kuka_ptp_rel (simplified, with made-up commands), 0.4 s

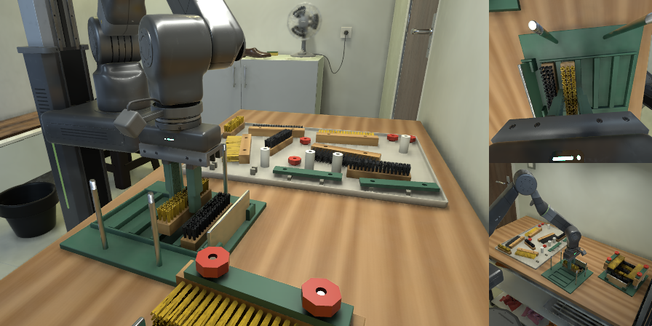R joints 38 55 77 0 48 57, 460 -399 52, 0 0 -100, -100 9 0, 23. Torso joints 434. Base. Camera 693 -799 301, -30 88 -38, 95 32 -1

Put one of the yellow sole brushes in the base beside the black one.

PTP_REL {A1 -0.05, A2 1.47, A3 0.05, A4 0.00, A5 -1.51, A6 0.06}
GRIP(15.0)
